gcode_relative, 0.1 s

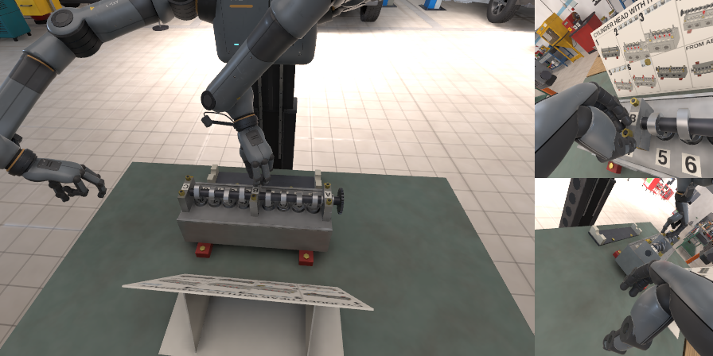R 474 -461 185, 1 0 -100, -34 94 0, 72, tips 17 2 124, 28 91 125, 6 91 125, -13 40 67. L 391 -4 198, 0 0 -100, -79 -62 -1, 18, tips 16 -29 124, 25 -63 124, 6 -64 125, -13 -42 60. Base. Camera 912 87 704, -72 -8 -69, -9 100 -2

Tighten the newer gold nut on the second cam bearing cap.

T1 G91 G1 X0.0 Y0.0 Z0.0 A0.0 B0.0 C0.0 S71.8
T2 G91 G1 X0.4 Y-0.4 Z0.6 A-0.1 B-0.1 C11.9 S19.1
T2 M100 (ring) 0.1 0.2 2.3
